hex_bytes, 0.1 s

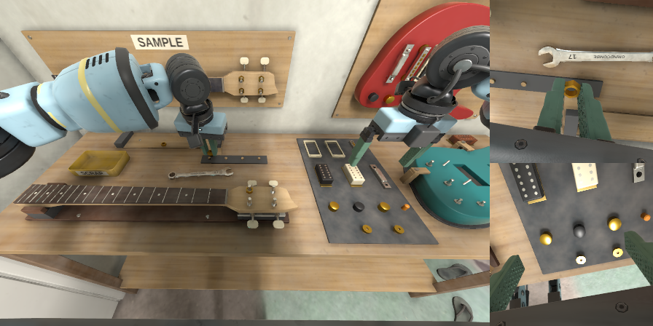R 311 282 278, 0 100 0, 100 0 -1, 110. L -99 329 365, 3 99 16, -99 1 15, 16. Base. Camera 1298, 0 72 69, 100 0 0

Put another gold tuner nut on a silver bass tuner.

8008008008008008000208D975C7D47907F6637FFF800800800
